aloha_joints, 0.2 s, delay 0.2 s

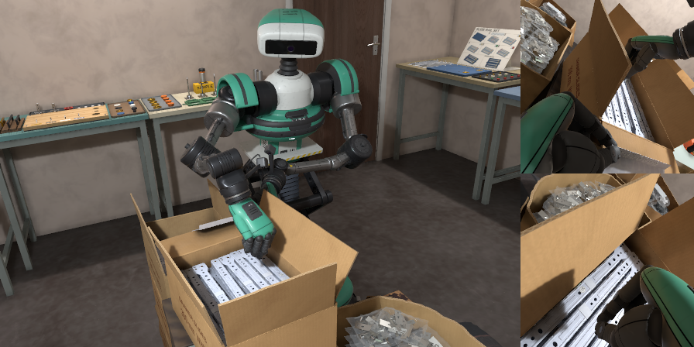R joints 70 43 -27 59 58 -86 -21, 637 -414 928, -17 -5 -98, 93 32 -18, 0, tips 14 41 124, 17 52 126, 6 44 64, -10 42 58, -22 42 52. L joints 57 -11 -82 81 -18 -47 154, 447 -361 923, 15 -97 -21, -98 -18 11, 0, tips 17 -43 124, 16 -52 125, 7 -45 63, -10 -43 56, -22 -42 51. Torso joints 211. Base. Camera 1391 -742 1483, -83 38 -40, 44 90 -5
[0.993, -0.189, -1.424, 1.416, -0.311, -0.823, 2.686, 0.00, 0.017, -0.043, 0.124, 0.016, -0.052, 0.125, 0.007, -0.045, 0.063, -0.010, -0.043, 0.056, -0.022, -0.042, 0.051, 1.229, 0.748, -0.479, 1.029, 1.019, -1.496, -0.366, 0.00, 0.014, 0.041, 0.124, 0.017, 0.052, 0.126, 0.006, 0.044, 0.064, -0.010, 0.042, 0.058, -0.022, 0.042, 0.052, 0.211, 0.000, 0.000, 0.000]

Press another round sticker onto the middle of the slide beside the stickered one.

[0.993, -0.189, -1.424, 1.416, -0.311, -0.823, 2.686, 0.00, 0.023, -0.061, 0.116, 0.020, -0.032, 0.116, 0.007, -0.045, 0.063, -0.011, -0.042, 0.056, -0.021, -0.042, 0.051, 1.229, 0.748, -0.478, 1.029, 1.019, -1.496, -0.366, 0.00, 0.015, 0.048, 0.122, 0.017, 0.045, 0.123, 0.006, 0.044, 0.064, -0.010, 0.042, 0.058, -0.021, 0.041, 0.052, 0.211, 0.000, 0.000, 0.000]
